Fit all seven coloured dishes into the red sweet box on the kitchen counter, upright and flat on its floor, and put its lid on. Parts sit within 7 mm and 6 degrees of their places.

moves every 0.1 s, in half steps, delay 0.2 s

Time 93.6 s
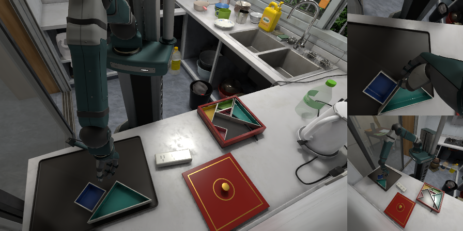C549 R441662314476580445532560573017t515531624i521563626m504563625e450536378

R485500492
hold
hold
hold
hold
R500508500
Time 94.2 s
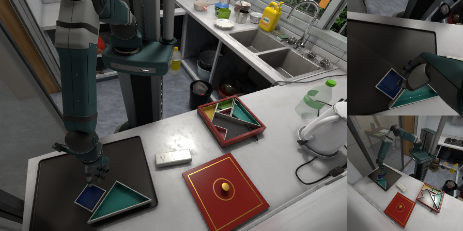C549 R437662312476580445532560573017t515531624i521563626m504563625e447537377

R502518499
R502528499
R502534499
R502536500
R500536500
R500532500
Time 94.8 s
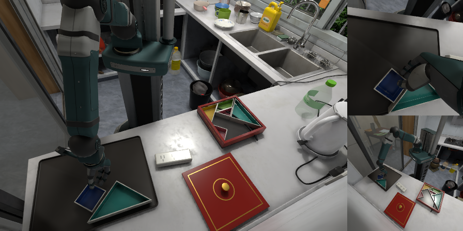C549 R438668311476580445532560573017t515531624i521563626m504563625e447541375

R500524500
R500518502
R500510500
hold
R500502500
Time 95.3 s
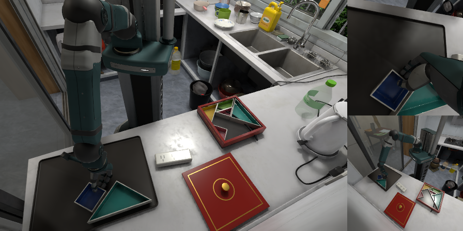C549 R438676312476580445532560573017t515531624i521563626m504562625e447547372

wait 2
Rt500505500i500494500m500496500
hold
Ri500494500m500495500
Rt500504500i500494500m500495500
Rt501500500i500498500m500501500
